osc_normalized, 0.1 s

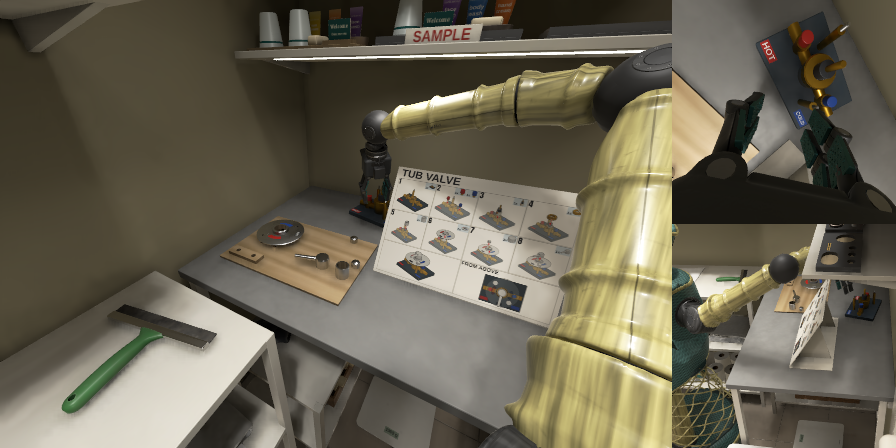R 743 -559 136, 17 -19 -97, -42 -90 10, 60. Base. Head -30 31. Camera 128 -46 495, 74 -43 -52, -51 -86 0

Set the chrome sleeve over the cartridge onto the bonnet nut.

[-0.082, 0.110, -0.030, -0.040, -0.072, -0.047, -0.07, 0.000, 0.000, 0.000, 0.000, 0.000]
